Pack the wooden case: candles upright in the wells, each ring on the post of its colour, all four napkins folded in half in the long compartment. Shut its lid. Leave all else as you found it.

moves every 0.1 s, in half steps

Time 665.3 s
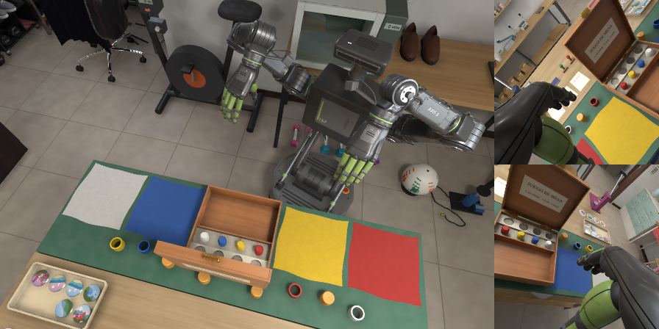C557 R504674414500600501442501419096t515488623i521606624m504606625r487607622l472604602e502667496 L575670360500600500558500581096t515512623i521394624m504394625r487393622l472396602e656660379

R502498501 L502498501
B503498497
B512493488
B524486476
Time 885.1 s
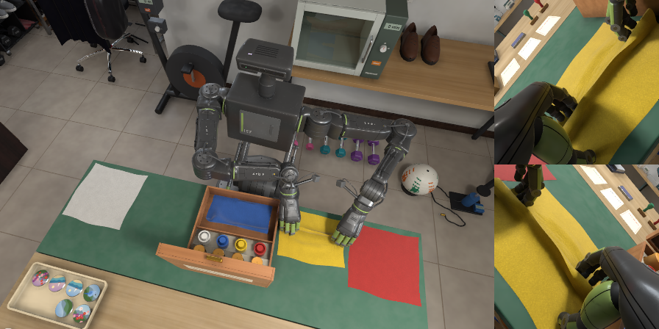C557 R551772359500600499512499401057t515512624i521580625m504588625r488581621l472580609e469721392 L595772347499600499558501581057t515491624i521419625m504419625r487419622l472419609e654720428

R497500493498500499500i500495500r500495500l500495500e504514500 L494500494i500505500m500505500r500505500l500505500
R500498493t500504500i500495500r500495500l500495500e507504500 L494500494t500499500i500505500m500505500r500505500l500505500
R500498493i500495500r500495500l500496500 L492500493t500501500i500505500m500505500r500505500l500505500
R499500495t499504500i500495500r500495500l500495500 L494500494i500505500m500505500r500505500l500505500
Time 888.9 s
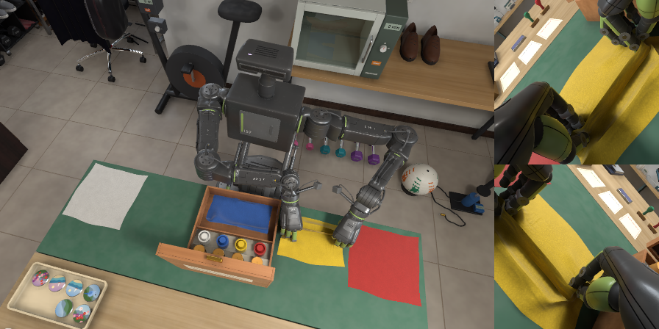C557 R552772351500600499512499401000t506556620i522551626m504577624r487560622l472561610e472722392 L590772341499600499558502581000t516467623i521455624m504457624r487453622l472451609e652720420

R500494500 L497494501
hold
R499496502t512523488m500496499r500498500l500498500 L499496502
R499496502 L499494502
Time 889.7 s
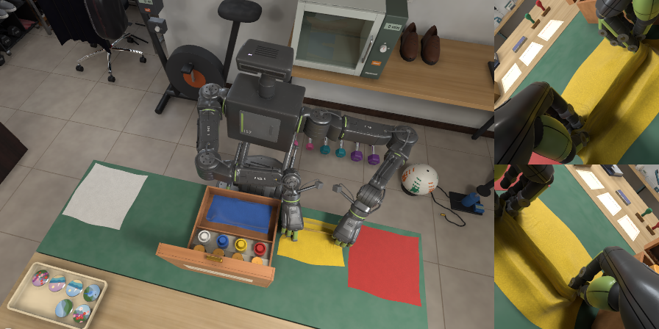C557 R552770351500600499512499401000t506557620i522550626m504577624r487558622l472559610e472721392 L590770341499600498558502581000t517467623i521455624m504457623r487453622l472451609e652720420

R499484502 L499484502
R497482501 L499482502
R496480502 L497482501
R496480502 L499480502
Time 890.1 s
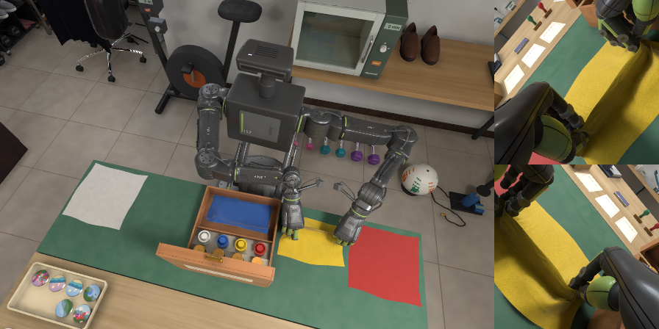C557 R552767351500600499512499401000t506557620i522550626m504577624r487558622l472559610e472720392 L590767341499600499558502581000t517467623i521455624m504457623r487453622l472451609e652720420

R499480502 L499480502
R499482502 L499480502
R499488502
hold
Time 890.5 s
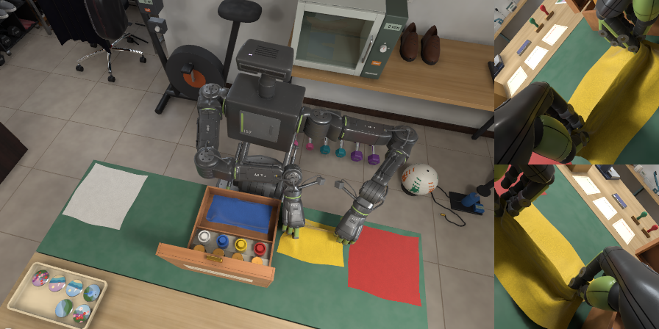C557 R552764351500600499512499401000t506557620i522550626m504577624r487558622l472559610e472718392 L590763341499600498558502581000t517467623i521455624m504457623r487453622l472451609e652720420

hold
R498484503 L499484502
R500470504500498500500e504480500 L501470503500498500500
R499458506e506460501 L500458504
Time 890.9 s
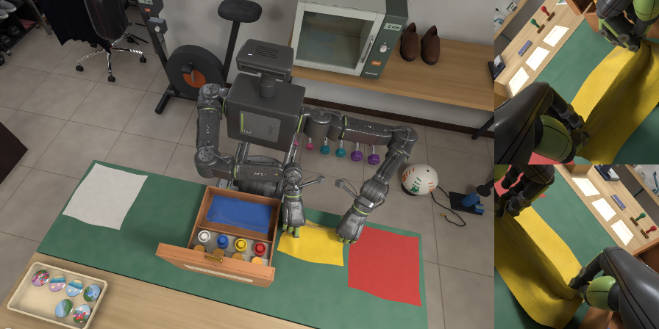C557 R552761351500600499513499401000t506557620i522550626m504577624r487558622l472559610e472716392 L590761341499600499558502582000t517467623i521455624m504457623r487453622l472451609e652720419

R499452506503498499500e500446504 L500452504501498498500
R499444509503496499500e502432508 L500444504501498498500
R499436509e500430512 L500434504t502472488
R493436512500498500500e499436513 L497434510502498501500
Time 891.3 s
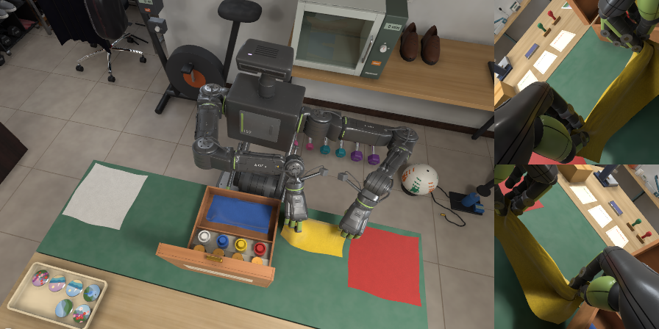C557 R552749353500600500515500401000t506557620i522550626m504577624r487558622l472559610e472703393 L590749342500600499557501582000t517467623i521455624m504457623r487453622l472451609e652719418

R487436513e493430519 L491434511
R481438516e488432521 L484436514501498498500
R475440518e481446519 L478440517
R470444519501498498500e475448522 L472444518
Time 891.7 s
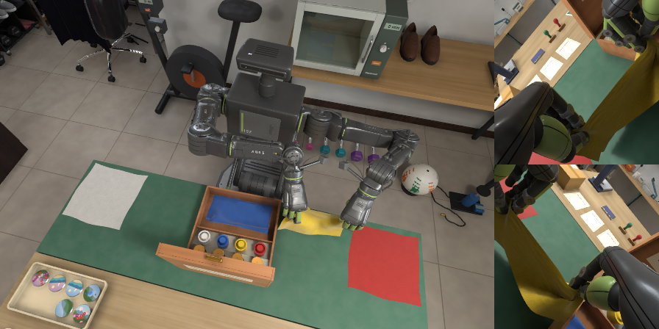C557 R549736356500600500515500401000t506557620i522550626m504577624r487558622l472559610e469689397 L587736345500600500555500583000t517466623i521454624m504457624r487453622l472451609e651717413

R464452520e471452525 L468450518
R457464521 L460462520
R450476524 L452474522
R442488526e447504506 L445486525
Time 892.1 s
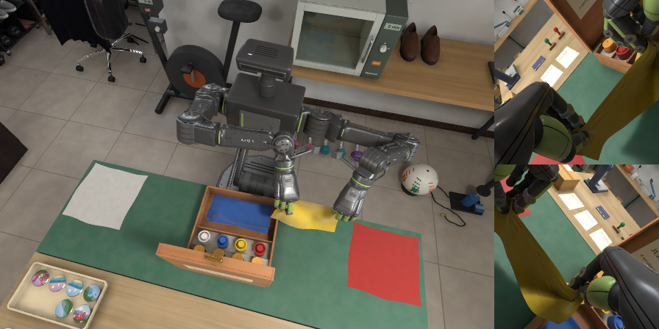C557 R541729360501600500516500401000t506557620i522550626m504577624r487558622l472559610e460682402 L579728349500600500556500583000t517466623i521454624m504457624r487453622l472451609e648715406

R438494525 L439494526
R435498526 L438498525
R437498527 L438498525
R437498527 L438498528
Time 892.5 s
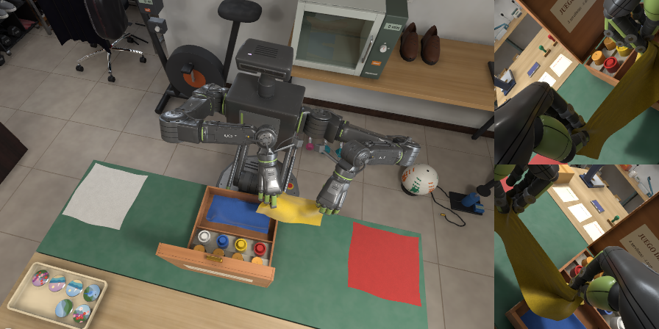C557 R528728365501600500516500401000t506557620i522550626m504577624r487558622l472559610e447683404 L566727354500600500555500583000t517466623i521454624m504457624r487453622l472451609e644711399

R435498526 L438498528e474474466
R435498526 L437498527
R437498527 L437498527
R438498525 L439500526
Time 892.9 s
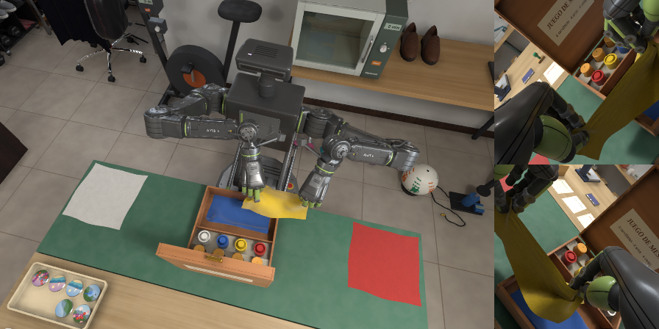C557 R514727370501600500516500401000t506557620i522550626m504577624r487558622l472559610e434685410 L553726360500600500555500583000t517466623i521454624m504457624r487453622l472451609e637706390

R436498524 L438500525
R436500524e444506538 L436500524
R434500523 L436500524
R438500521 L440502522
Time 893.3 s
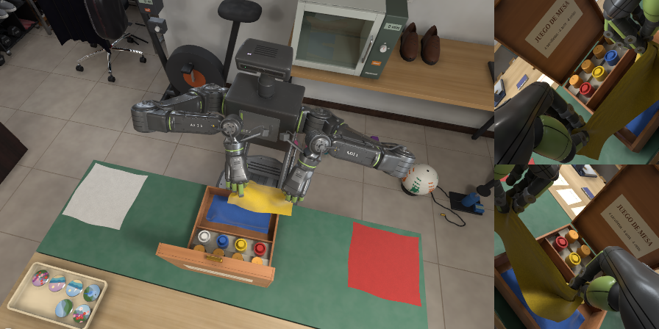C557 R501727375501600500516500401000t506557620i522550626m504577624r487558622l472559610e421687417 L540726365500600500555500583000t517466623i521454624m504457624r487453622l472451609e627700381

R442502519 L442502519
R448500515 L448502515
R452500513 L454502514
R459500513 L459502513
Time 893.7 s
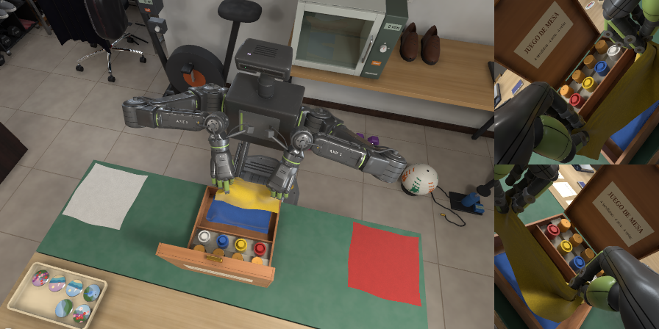C557 R490728378501600500516500401000t506557620i522550626m504577624r487558622l472559610e412691425 L528727368500600500555500583000t517466623i521454624m504457624r487453622l472451609e616695374

R465500511 L467502513
R470500510 L472500511e473484491
R477498507 L479500508
R488498504 L488500504
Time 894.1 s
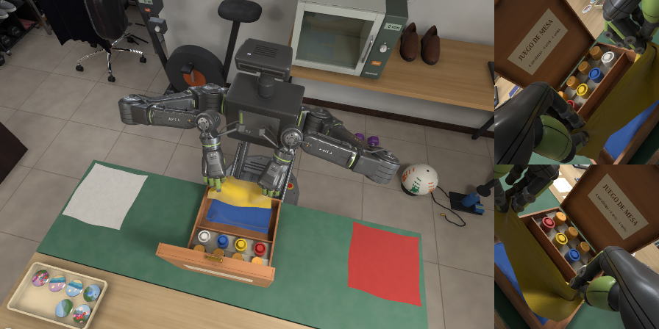C557 R483728380501600500516500401000t506557620i522550626m504577624r487558622l472559610e407693430 L522727370500600500555500583000t517466623i521454624m504457624r487453622l472451609e609692371

hold
L502502501
hold
hold
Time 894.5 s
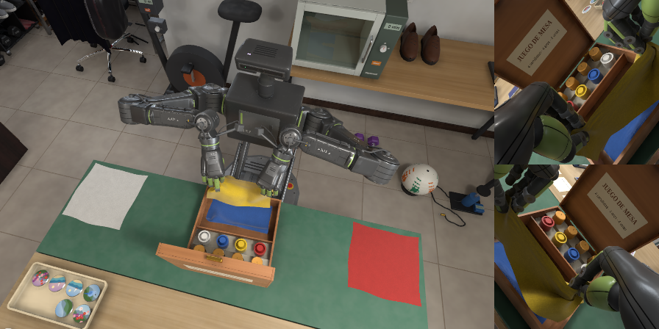C557 R483728380501600500516500401000t506557620i522550626m504577624r487558622l472559610e407693431 L521727370500600500555500583000t517466623i521454624m504457624r487453622l472451609e609692371

hold
hold
hold
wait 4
R503502507 L504506505
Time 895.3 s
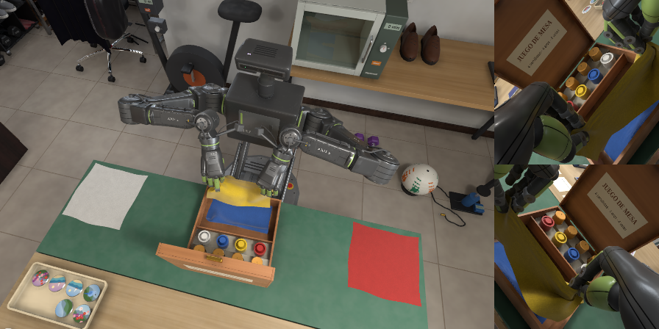C557 R483728380501600500516500401000t506557620i522550626m504577624r487558622l472559610e407693431 L521727370500600500555500583000t517466623i521454624m504457624r487453622l472451609e609692371

R504508512 L507512511
R508516517 L510518518
R511520521501500503500 L513522522
R510524522 L511526521
